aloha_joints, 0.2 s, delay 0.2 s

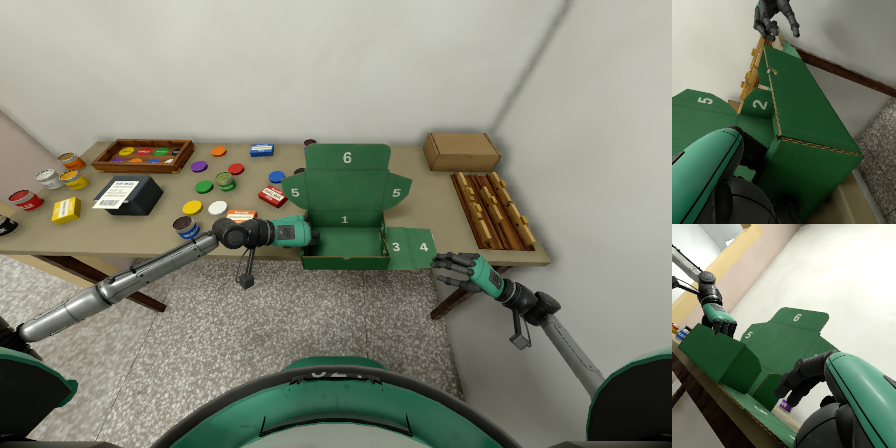R joints -12 34 4 73 141 -77 -118, 365 -275 798, 44 73 -53, 28 44 85, 49, tips 15 14 124, 24 78 125, 6 79 125, -10 40 66, -21 39 60. L joints 28 51 -53 107 72 -30 -66, 449 84 817, 50 -14 -85, 0 99 -17, 3, tips 14 -37 123, 20 -55 123, 8 -56 124, -10 -44 56, -22 -42 51. Torso joints 298. Base. Head 0 49. Camera 106 0 1346, 60 0 -80, 0 -100 0
[0.483, 0.886, -0.934, 1.872, 1.260, -0.528, -1.155, 0.03, 0.014, -0.037, 0.123, 0.020, -0.055, 0.123, 0.008, -0.056, 0.124, -0.010, -0.044, 0.056, -0.022, -0.042, 0.051, -0.202, 0.585, 0.076, 1.283, 2.457, -1.343, -2.064, 0.51, 0.015, 0.014, 0.124, 0.024, 0.078, 0.125, 0.006, 0.079, 0.125, -0.010, 0.040, 0.066, -0.021, 0.039, 0.060, 0.298, 0.000, 0.000, 0.000, 0.000, 0.854]

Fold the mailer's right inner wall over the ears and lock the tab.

[0.483, 0.872, -0.943, 1.844, 1.280, -0.525, -1.181, 0.00, 0.021, -0.078, 0.100, 0.020, -0.040, 0.116, 0.005, -0.038, 0.113, -0.010, -0.043, 0.056, -0.022, -0.042, 0.051, -0.175, 0.583, 0.063, 1.267, 2.448, -1.335, -2.051, 0.52, 0.015, 0.014, 0.124, 0.024, 0.079, 0.125, 0.006, 0.079, 0.125, -0.011, 0.040, 0.066, -0.021, 0.039, 0.061, 0.298, 0.000, 0.000, 0.000, -0.003, 0.854]
